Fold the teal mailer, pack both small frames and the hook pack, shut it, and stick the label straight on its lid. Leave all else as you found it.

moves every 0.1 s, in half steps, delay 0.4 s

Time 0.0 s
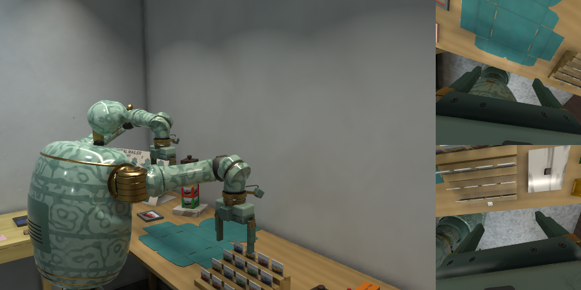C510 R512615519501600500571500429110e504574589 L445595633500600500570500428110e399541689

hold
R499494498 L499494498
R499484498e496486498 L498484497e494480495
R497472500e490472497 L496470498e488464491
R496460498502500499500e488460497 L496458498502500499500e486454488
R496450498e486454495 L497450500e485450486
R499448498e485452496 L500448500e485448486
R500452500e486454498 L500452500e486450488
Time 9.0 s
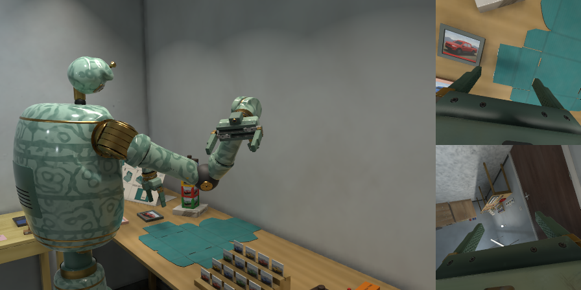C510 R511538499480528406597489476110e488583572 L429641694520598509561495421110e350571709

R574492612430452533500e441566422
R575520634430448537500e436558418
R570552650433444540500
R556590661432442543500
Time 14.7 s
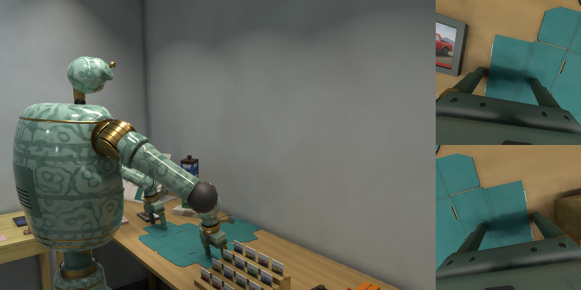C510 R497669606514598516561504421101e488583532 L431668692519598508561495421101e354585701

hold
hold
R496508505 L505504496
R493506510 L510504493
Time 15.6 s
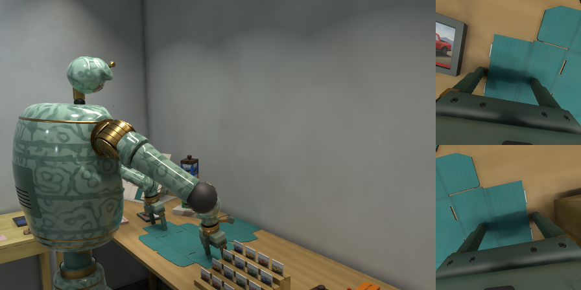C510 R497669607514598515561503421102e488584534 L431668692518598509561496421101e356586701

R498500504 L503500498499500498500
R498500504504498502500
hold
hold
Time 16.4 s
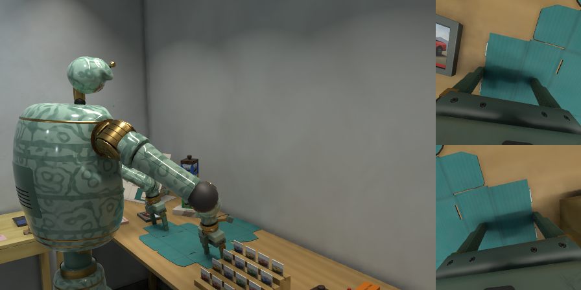C510 R496669609514598516561504421102e489584535 L432668691518598509562496421102e357586700

R496488508487498490500 L506488495513502510500
R494484509 L507484492
R493480510 L507482490
R490476510503500500497 L509478488499500498497
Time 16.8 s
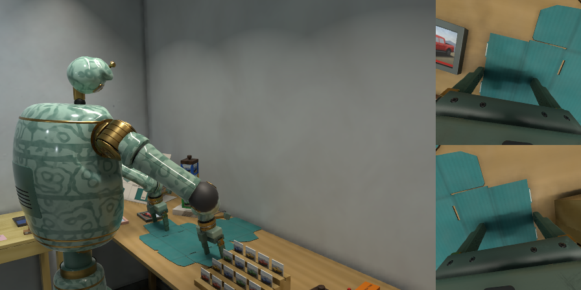C510 R496667609523597503561488421101e489585541 L433666691509597522561512422101e363585698

R487474512505500504497 L509474486495500496500
R486472515510500507500 L512472483490500493500
R488472517513500510500 L512472483487500490500e488484514
R489472516514498512500 L511472484486500488500
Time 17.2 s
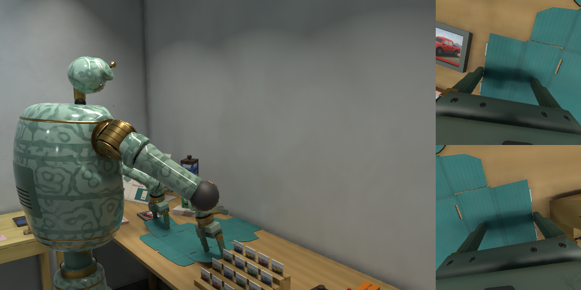C510 R496663610526597501560484422101e489585542 L434662690507597525561516422100e365584698

R490470513516500511500 L510472487486500488500
R490472510516500511500 L509476488484500489500
R493484508 L506484491490500493500
R500494503502500503500
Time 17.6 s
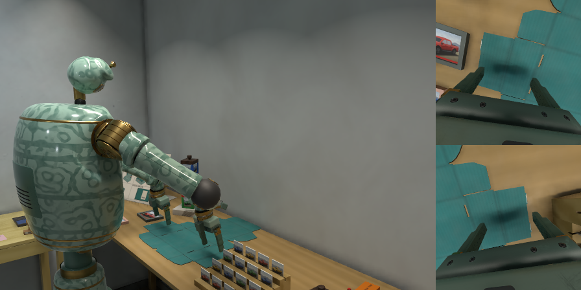C510 R493657613519598508561495421099e491582540 L436656687513598517561506421099e363581701

R498500501 L500500500
hold
hold
hold
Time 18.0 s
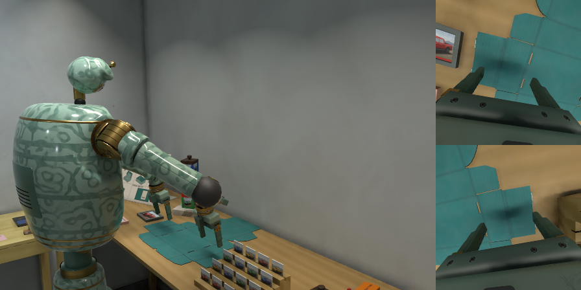C510 R492654615514598515561503421099e491580537 L438653685518598510562497421099e361580702

R513520480503502500500 L479506536499502498500
R524542465504506502500 L463518568499504498500
R517556472 L467548560499504498500
R504560489 L481572532
R499550498 L491566512
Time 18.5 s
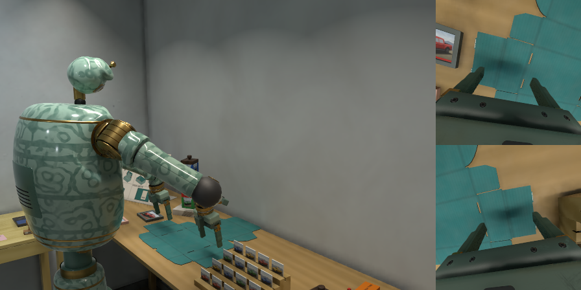C510 R492654615514598516561504421099e491580536 L437653686518598510561496421099e358580703

R500532500 L497542502500500500500
R497514502 L501520494
R492506506 L506506491
R490504510 L509504488
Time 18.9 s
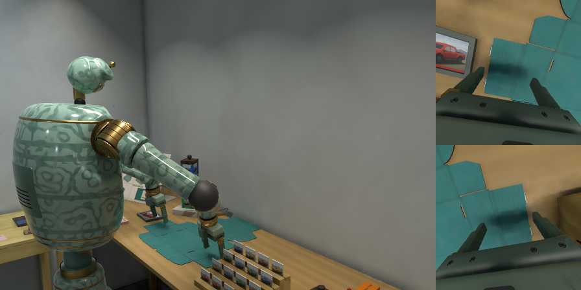C510 R495667610513598516559505420099e488584535 L431665697519598508560495420099e354584702

R488504514 L509504486
R490502513 L507502490
hold
R493500508
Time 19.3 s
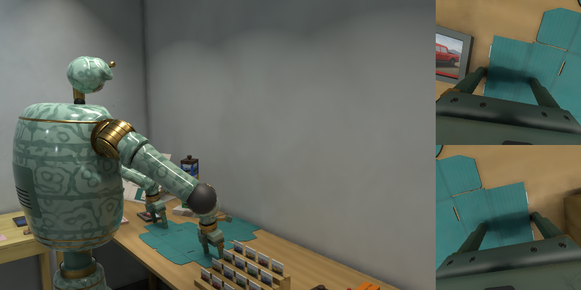C510 R495669610515598515559504420100e488586536 L432668697519598509559496420099e355586701

L504500495
hold
hold
R493498508495500496500 L504498495506500505500
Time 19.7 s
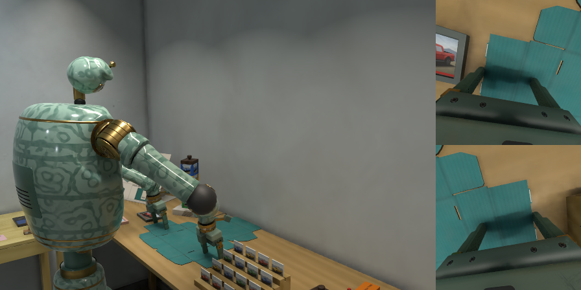C510 R494669611515598515559503419100e487586537 L433668696519598509559496420100e356586700

R493494508486500491500 L504494495517500512500
R492492509483500488500 L505492494521500514500
R493490510483500488500 L505492494518502514500
R493488510490498493500e504500529 L507488492510502507500
R492484513498498497500 L507484490504502502500
R491480512 L508480487e511488504
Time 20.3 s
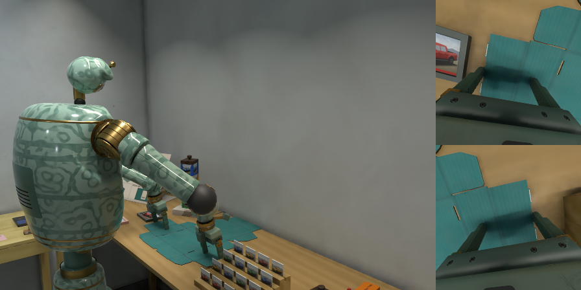C510 R494668611520598507559494419100e487587541 L433667695512598518560507420099e361585699

R488476511 L509478486
R492484509
hold
L504498492
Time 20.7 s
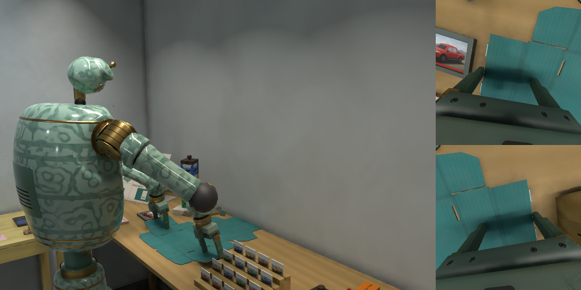C510 R494665612526597500558484420100e488587545 L433664695507597525559516421100e364584699

hold
R495498506502500503500 L504496492496500498500
R493492508512500509500 L506492491487500492500
R492484509522500516500 L506484488478500484500
